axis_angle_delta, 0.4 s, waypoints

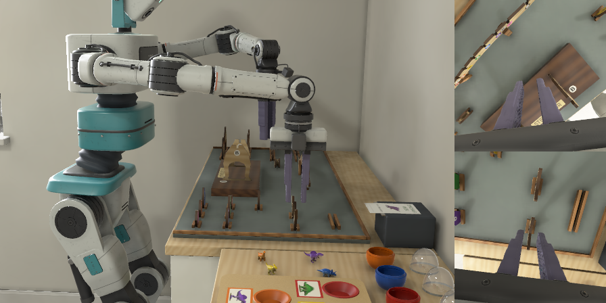R 603 -359 92, 0 -1 -100, 100 7 0, 24. L 505 28 170, 2 -3 -100, -53 -85 1, 24. Base. Camera 612 -1636 466, -13 97 -20, 99 14 1

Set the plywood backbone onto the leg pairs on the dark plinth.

right position: 0.0 0.0 0.0
left position: 5.1 2.2 -1.0; rotation: -0.05 -0.05 -1.00 25.1
base: 0.0 0.0 0.0
